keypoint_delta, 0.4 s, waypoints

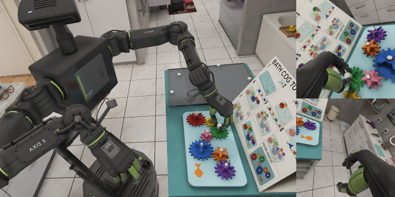R -134 556 334, -1 100 0, 82 1 -58, 45, tips 15 17 124, 24 76 125, 7 77 125, -10 40 66, -22 39 59. L 208 670 587, 0 100 0, -78 0 62, 10, tips 14 -33 124, 24 -58 125, 5 -59 125, -10 -43 56, -22 -42 51. Base. Camera 738, -8 64 76, 99 12 0

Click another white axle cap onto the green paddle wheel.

R500500500496500503504500497t500499499i500500500m500501500r500500500l500500500 L500500500478500516521500482t500517500i499481500m500482500r500503503l501502503 B500500500
